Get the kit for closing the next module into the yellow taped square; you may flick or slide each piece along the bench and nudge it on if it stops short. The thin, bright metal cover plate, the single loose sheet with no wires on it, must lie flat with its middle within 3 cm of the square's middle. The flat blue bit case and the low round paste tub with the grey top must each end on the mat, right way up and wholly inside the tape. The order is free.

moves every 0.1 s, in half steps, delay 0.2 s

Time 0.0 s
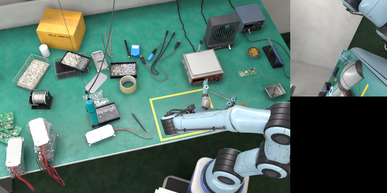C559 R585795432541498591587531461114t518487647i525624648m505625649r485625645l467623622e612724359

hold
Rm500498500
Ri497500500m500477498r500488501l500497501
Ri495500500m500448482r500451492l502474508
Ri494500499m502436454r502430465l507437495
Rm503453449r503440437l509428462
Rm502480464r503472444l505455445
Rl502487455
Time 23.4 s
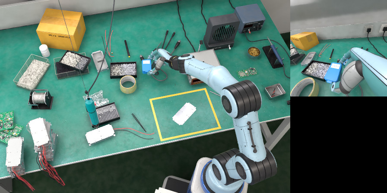C559 R515842496436577497494499600044t518513648i517595649m507554575r488551567l474550560e590738382

R551524377498494499500
R551524377498492499500
R551526379498492499500
R550528383500492500500
R544534398
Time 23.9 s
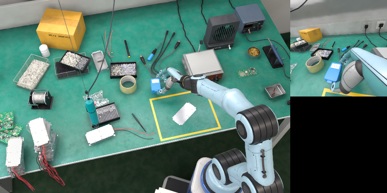C559 R526847470436577494490500600044t518513648i517595649m507554575r488551567l474550560e598740359

R534536420498494499500e516514440
R523538446e506510469
R513534468e501510490
R507526483e501510498
Re499506502
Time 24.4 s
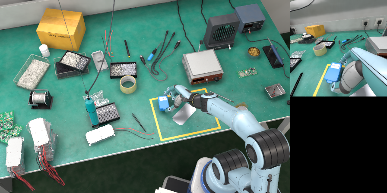C559 R533854451437577492487500599044t518513648i517595649m507554575r488551567l474550560e602744346

hold
R500502500
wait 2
R500500500t501516498i502485498
Rt500505500i501495500
R500498500t500499500i500501500
R500496500
Rt500499500
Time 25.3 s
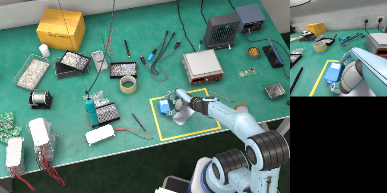C559 R534857450437577491486500599045t518512648i518595649m507554575r488551567l474550560e602745346

R500496500i500501500
R500496500t500497500i500503500
R500494500t500494500i500509500m500499504r500499502l501498502
R500488500t500490500i500511500m500498508r500499505l500499504
R500480500i500509500m500498509r500496506l501498507
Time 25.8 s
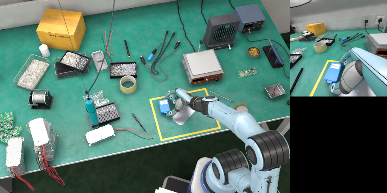C559 R534856450437577491486500599049t518509648i518599649m507554575r488551567l474550560e602744346

R500466500t500497500m500499508r500498507l501498506
R500458500t500501500m500500506r500500505l500500504
R500466500r500501504l500500502
Rr500500503l500500502
hold
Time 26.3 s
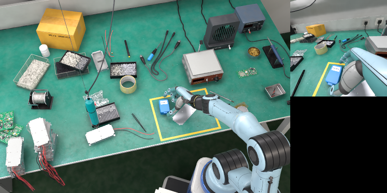C559 R534850450437577491486500599061t518502648i517609649m507551587r488548576l474548568e603741344

hold
Rr500500501l501499501
hold
R508496500t500502500i500497500m500500501
R521488499500504500500t500504500i500496500
R546484498500508500500i500496500
R576484495500514500500t500504500i500497500
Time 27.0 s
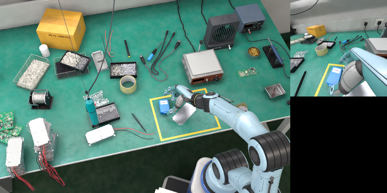C559 R535849450437577491486500599059t518503648i518608649m507552588r488548579l475546571e603740343

R601488494501518498500t500503500i501496500m500500499
R618492492499522498500t500512500i501487500m500500497r500501497l500501498e459488450
R625496490499524498500t500501500i500500499m500501500r499500500l500500501e447490459
R629500489499524498500i500504500m500500501r500500501l500500501
R629502489499526498500
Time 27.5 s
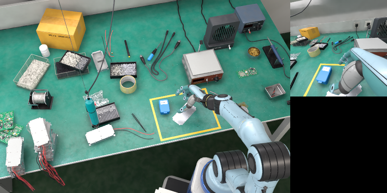C559 R553846449437577499498500600044t518512648i518597649m507552587r488548577l475547570e597738332

R630502487499526498500
R630502487499528498500
R630504485497530497500
R629502482497532497500
R629502480499534496500
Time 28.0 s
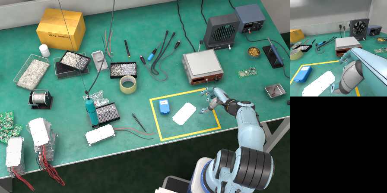C559 R581846448438577511518501598052t518508648i518604649m507552589r488548579l475546571e581738331

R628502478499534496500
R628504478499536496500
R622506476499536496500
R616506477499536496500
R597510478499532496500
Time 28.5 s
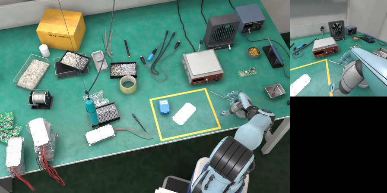C559 R608846444443578525542501591052t518508648i518604649m507552589r488548579l475546571e569738340

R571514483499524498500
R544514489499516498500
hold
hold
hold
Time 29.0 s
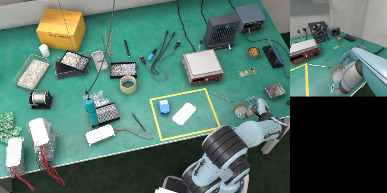C559 R625848441450579535558500582052t518508648i518604649m507552589r488548579l475546571e568738347

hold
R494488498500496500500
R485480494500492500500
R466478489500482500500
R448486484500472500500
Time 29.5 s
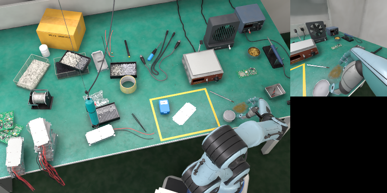C559 R625848441451580535558500582052t518508648i518604649m507552589r488548579l475546571e567738346

R436496483500466500500
R434506483499464502500
R446514486499472502500
R464520488499480502500e515496504
R481516493e513496506
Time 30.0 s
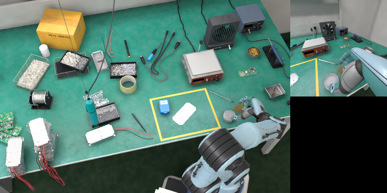C559 R614846437445580524540500592052t518508648i518604649m507552589r488548579l475546571e565738344

Re509496506
hold
hold
R500510500t500501500i500499500
R500522500t500505500i500496500
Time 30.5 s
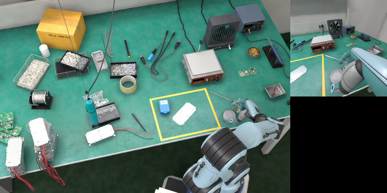C559 R610849436443580520534500594052t518508648i518604649m507552589r488548579l475546571e567738344

R500530500
R500532500i500496500
R500528500t500504500i500495500
R500522500t500504500
R500514500t500504500i500495500
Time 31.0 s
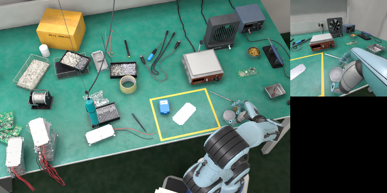C559 R610854436443580520534500594045t518513648i518600649m507552589r488548579l475546571e570738347

Rt500504500i500495500
Rt500504500i500495500
Rt500504500i500495500
Rt500504500i500495500
Rt500504500i500495500
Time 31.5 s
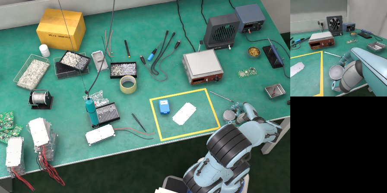C559 R610856436443580520534500594035t518519648i518592649m507552589r488548579l475546571e571739348

Rt500502499i500497499r500500499
R500498500t501510498i501490498m500500497r500500497l500500498
R500492500t501517497i501483497m500500496r500500496l501500497
R500484500t502519497i502482497
R500472500t501519497i502481497m500500496r500500496l501501497
R500466500t501520496i502481496m500500496l501501497
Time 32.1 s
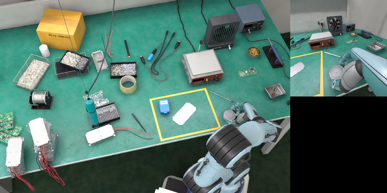C559 R610855436443580520534500594030t518522648i518588649m507552585r489548575l475546569e571738347

R500472500m500500496r500500497
Rm500500496r500500497l500500497
hold
R500498500t502519497m500500496r499501497l500500497
hold
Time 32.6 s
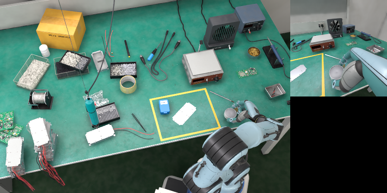C559 R610851436443580520534500594030t517522648i518588649m507552579r489548571l475547564e568738345

Rm500501497r499501497l500501498
R496492501500498500500
R487482501500492500500
R468476504500484500500m500501499r500502499l500501499
R445480506500474500500
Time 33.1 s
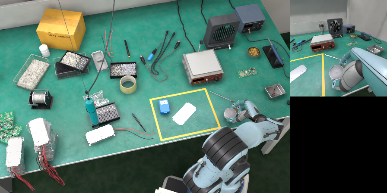C559 R609849436443580520533500595031t518522648i518588649m507553575r488549568l474548562e567738344

R421490508500466500500
R403498507500460500500
R395508507502458501500
R393516505502460501500
R408526505501466502500
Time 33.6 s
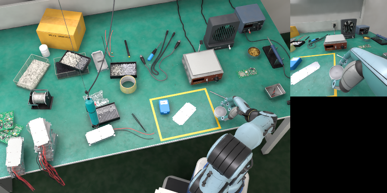C559 R593848437441580505509500600031t518522648i518588649m507554574r488550567l474549561e572737337

R433534503499476502500
R460538502499486502500
R481536501
R492526500
R496514499502500501500
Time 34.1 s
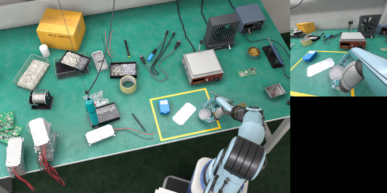C559 R579854437440580494492501600031t518522648i518588649m507554574r488550567l474549561e582738338

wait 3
Rt500510499i501490499
R500498500t499500500i500499500
Rt500499500i500501500
R500498500
R500496500t501500500i500501500
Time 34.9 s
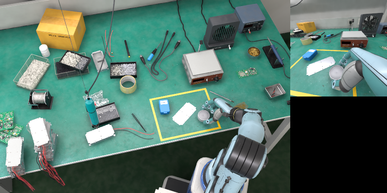C559 R579856437440580495492500600034t517520648i517589649m507554574r488550567l474549561e582739339

R500492500t500499500i500501500
R500482500t500495500i500505500m500500501r500500501l500500501
R500468500t500492500i500508500m500499506r500498505l501498504
R500448500i500508500m500499507r500499504l500499504
R500430500m500500507r500497505l501498507
R500416500m500500507r500499506
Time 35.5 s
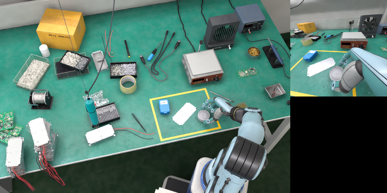C559 R579852437440580495492500600043t517514648i517596649m507553578r488549570l474548563e580738336

R500414500m500499506l501499505
R500438500m500499505r500501504
Rr500500502
R500490500t500501500r500500502
hold
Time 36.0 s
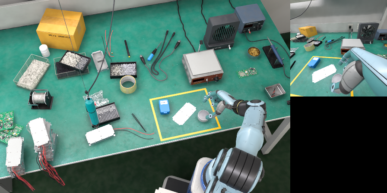C559 R579837437440580495492500600047t518511648i517599649m507552588r488548577l475547570e576737327

hold
hold
hold
hold
hold
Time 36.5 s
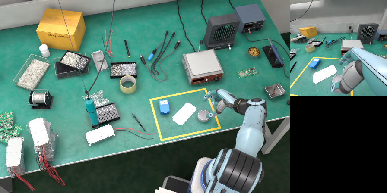C559 R579836437440580495492500600046t518512648i517599649m507552588r488548579l475547571e576737327

hold
hold
hold
hold
hold
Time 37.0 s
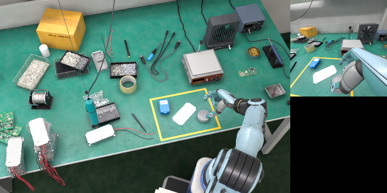C559 R579836437440580495492500600046t518512648i517599649m507552588r488548579l475547571e576737327

done
